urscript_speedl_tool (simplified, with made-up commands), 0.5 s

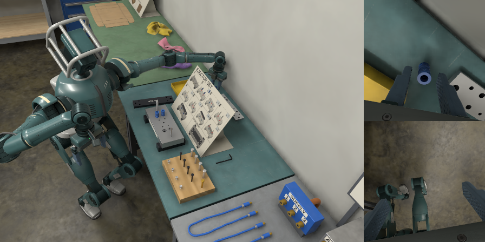R -314 893 752, 0 100 0, -61 0 -79, 110. L 269 1098 1510, 1 100 0, 74 0 -68, 38. Base. Camera 1140, 3 68 73, 100 -5 0

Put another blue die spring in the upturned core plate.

right: speedl(in_tool([0.000, 0.000, 0.000, 0.00, 0.00, 0.00]), a=5)
right: rq_move(0)
left: speedl(in_tool([0.000, -0.001, 0.013, 0.00, 0.00, 0.00]), a=5)
left: rq_move(254)
set_base([0.000, 0.000, 0.000])
